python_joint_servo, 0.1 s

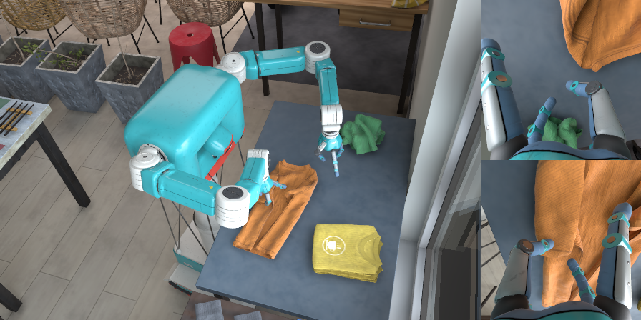R joints 93 26 -94 117 84 -69 145, 298 -25 41, 0 0 -100, 82 -57 0, 34, tips 0 -24 123, 90 0 114, 0 24 123, -97 0 108. L joints 77 55 -73 103 -92 84 -79, 461 206 95, 0 -2 -100, -80 -61 1, 27, tips 0 20 123, 96 0 109, 0 -20 123, -96 0 109. Torso joints 413. Base. Camera 841 -870 1369, -40 54 -74, 87 48 -12
right.servo_j([1.629, 0.449, -1.647, 2.035, 1.458, -1.207, 2.523])
right.gripper.move(0.034)
right.move_thumb(0.000, -0.024, 0.123)
right.move_index(0.090, 0.000, 0.114)
right.move_middle(0.000, 0.024, 0.123)
right.move_ring(-0.097, 0.000, 0.108)
left.servo_j([1.351, 0.959, -1.281, 1.802, -1.603, 1.457, -1.377])
left.gripper.move(0.027)
left.move_thumb(0.000, 0.020, 0.123)
left.move_index(0.096, 0.000, 0.109)
left.move_middle(0.000, -0.020, 0.123)
left.move_ring(-0.096, 0.000, 0.109)
torso.move(0.413)
base.move(0.000, 0.000, 0.000)

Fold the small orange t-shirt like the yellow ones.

right.servo_j([1.617, 0.437, -1.656, 2.022, 1.443, -1.201, 2.523])
right.move_thumb(0.000, -0.023, 0.123)
right.move_index(0.094, 0.000, 0.110)
right.move_ring(-0.096, 0.000, 0.108)
left.move_index(0.095, 0.000, 0.109)
